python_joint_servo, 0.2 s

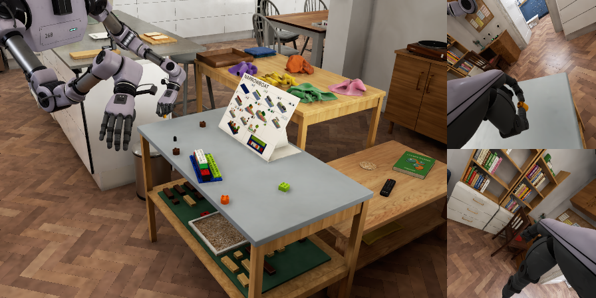R joints 42 5 84 139 93 -141, 663 -348 341, 6 -29 -96, 52 -81 27, 96, tips 15 -12 123, 26 105 124, 5 106 125, -16 106 122, -40 102 103. L joints -23 49 99 88 -71 -94, 254 400 59, 0 -5 -100, -4 100 -5, 4, tips 15 -32 108, 22 -57 110, 5 -45 63, -12 -43 55, -28 -40 51. Torso joints 615. Base. Camera 1402 -1146 869, -41 79 -46, 88 47 1
right.servo_j([0.726, 0.089, 1.469, 2.430, 1.627, -2.463])
right.gripper.move(0.096)
right.move_thumb(0.015, -0.012, 0.123)
right.move_index(0.026, 0.105, 0.124)
right.move_middle(0.005, 0.106, 0.125)
right.move_ring(-0.016, 0.106, 0.122)
right.move_little(-0.040, 0.102, 0.103)
left.servo_j([-0.403, 0.853, 1.735, 1.542, -1.238, -1.634])
left.gripper.move(0.004)
left.move_thumb(0.015, -0.032, 0.108)
left.move_index(0.022, -0.057, 0.110)
left.move_middle(0.005, -0.045, 0.063)
left.move_ring(-0.012, -0.043, 0.055)
left.move_little(-0.028, -0.040, 0.051)
torso.move(0.615)
base.move(0.000, 0.000, 0.000)

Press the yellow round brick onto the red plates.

left.servo_j([-0.395, 0.850, 1.735, 1.544, -1.248, -1.639])
left.gripper.move(0.000)
left.move_thumb(0.017, -0.041, 0.104)
left.move_index(0.021, -0.048, 0.104)
left.move_ring(-0.012, -0.042, 0.056)
left.move_little(-0.027, -0.040, 0.051)
